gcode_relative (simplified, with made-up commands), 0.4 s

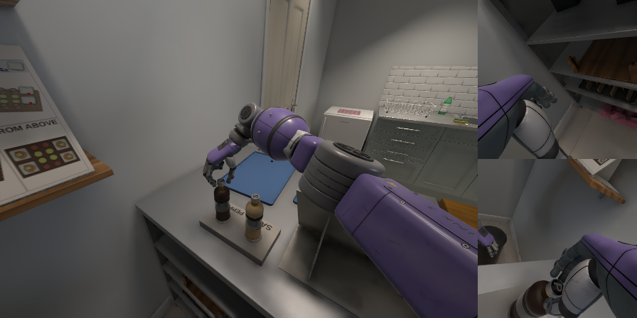R 594 2 1099, 0 1 -100, -11 99 1, 31, tips 15 24 124, 23 70 126, 7 70 126, -10 40 66. L 303 199 654, 0 -1 -100, -96 -30 0, 96, tips 15 12 123, 21 -106 124, 4 -106 125, -13 -107 122. Base. Head -6 29. Camera 130 -9 1430, 87 -9 -48, -10 -100 0

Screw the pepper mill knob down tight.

T1 G91 G1 X0.2 Y0.3 Z-0.2 A0.0 B0.0 C-0.2 S22.9
T1 M100 (thumb) 0.1 4.7 0.0
T1 M100 (index) 0.0 -5.5 0.0
T1 M100 (middle) 0.0 -5.5 0.0
